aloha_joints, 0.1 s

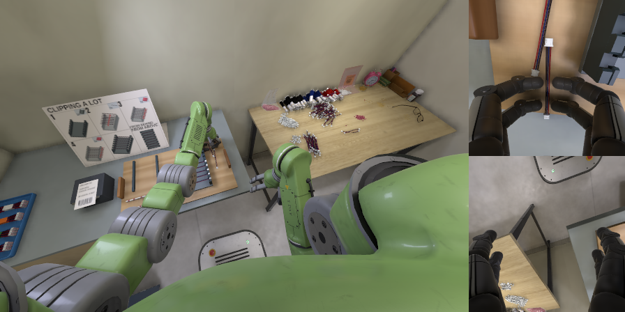R joints 5 -65 71 117 109 159 32, 282 -220 112, 10 -3 -100, 29 96 0, 126, tips 18 -79 144, 18 78 144, -18 78 144, -18 -78 144. L joints -21 41 11 44 140 119 80, 614 -14 9, 0 -1 -100, -16 99 0, 10, tips 18 14 130, 18 -12 129, -18 -14 130, -18 14 130. Torso joints 678. Base. Camera 99 -19 710, 51 -13 -85, -25 -97 0
[-0.374, 0.718, 0.198, 0.765, 2.448, 2.070, 1.402, 0.08, 0.018, 0.014, 0.130, 0.018, -0.012, 0.129, -0.018, -0.014, 0.130, -0.018, 0.014, 0.130, 0.081, -1.140, 1.240, 2.036, 1.903, 2.775, 0.553, 1.00, 0.018, -0.079, 0.144, 0.018, 0.078, 0.144, -0.018, 0.078, 0.144, -0.018, -0.078, 0.144, 0.678, 0.000, 0.000, 0.000]

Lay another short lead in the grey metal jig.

[-0.375, 0.716, 0.195, 0.765, 2.448, 2.064, 1.405, 0.01, 0.018, 0.009, 0.130, 0.018, -0.009, 0.130, -0.018, -0.009, 0.131, -0.018, 0.010, 0.130, 0.081, -1.141, 1.242, 2.034, 1.902, 2.776, 0.553, 1.00, 0.018, -0.079, 0.144, 0.018, 0.079, 0.144, -0.018, 0.079, 0.144, -0.018, -0.079, 0.144, 0.678, 0.000, 0.000, 0.000]
